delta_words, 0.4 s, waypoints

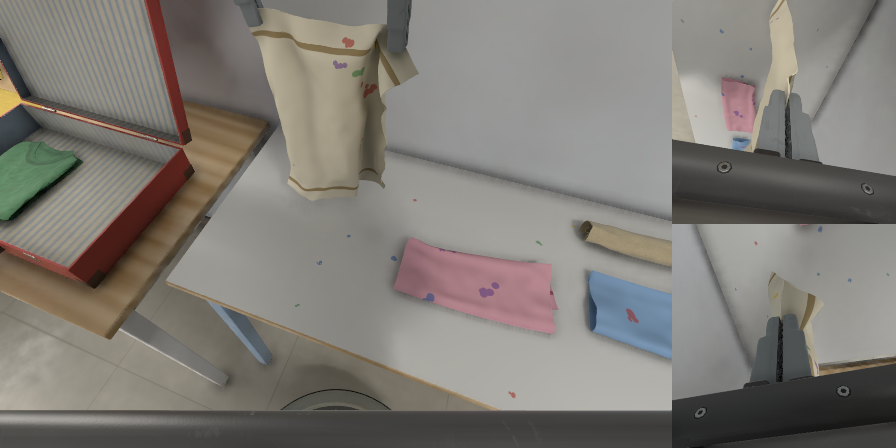R 75 192 406, 10 99 3, -35 6 -94, 2. L -108 192 473, 26 97 -2, 35 -7 94, 2. Base. Head 0 55. Camera 567, 0 82 57, 100 0 0

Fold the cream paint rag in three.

R down 13 tipnear 3 cw 1 tipright 10 open 1 L left 2 down 13 away 1 tipnear 3 cw 1 tipright 9 open 1 B500500500 E500500
